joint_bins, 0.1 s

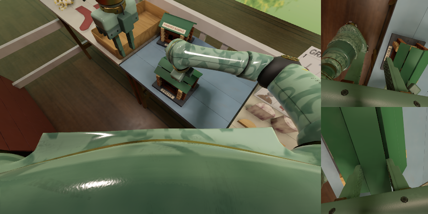R joints 65 25 -82 106 92 -132 75, 448 -130 1013, 31 -28 -91, 68 -60 42, 43. L joints 107 30 -97 104 136 -107 -24, 428 106 1189, 0 0 -100, 76 -65 0, 36. Torso joints 453. Base. Camera 91 -1 1466, 39 -1 -92, -3 -100 0

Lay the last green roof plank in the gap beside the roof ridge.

128 128 128 128 128 128 128 76 128 128 128 128 128 128 128 83 128 128 128 128
